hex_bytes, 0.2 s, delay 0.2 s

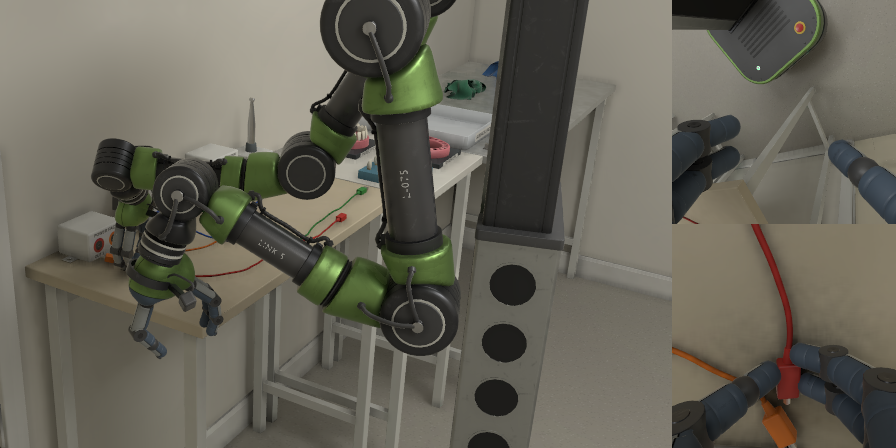R -357 750 1552, -6 100 3, -34 0 -94, 8, tips 0 -11 144, 12 13 146, -12 16 147. L -184 643 1095, 21 94 26, -82 32 -49, 59, tips 0 39 145, 12 -37 147, -12 -37 147. Base. Camera 769, 2 39 92, 100 -5 0

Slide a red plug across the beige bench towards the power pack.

7F07FE71880180280EFFF80080080080080080080080080080080080080080080087A800800800800800800800800800800800800
